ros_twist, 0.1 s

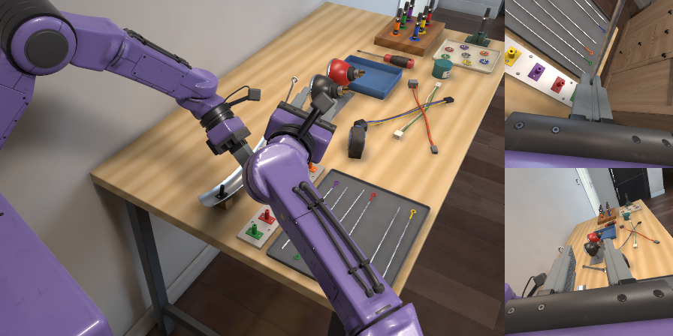R 598 -54 321, 92 38 -5, 36 -90 -25, 40. L 547 34 137, 5 -78 -63, -78 -43 46, 2. Camera 61 -434 742, 53 53 -66, 70 -71 0

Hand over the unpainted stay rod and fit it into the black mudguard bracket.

right_twist: {linear: {x: -0.003, y: -0.050, z: 0.026}, angular: {x: 0.00, y: 0.00, z: 0.00}}
right_gripper: {position: 0.040}
left_twist: {linear: {x: -0.094, y: 0.115, z: 0.065}, angular: {x: 0.09, y: -0.47, z: 0.31}}
left_gripper: {position: 0.000}
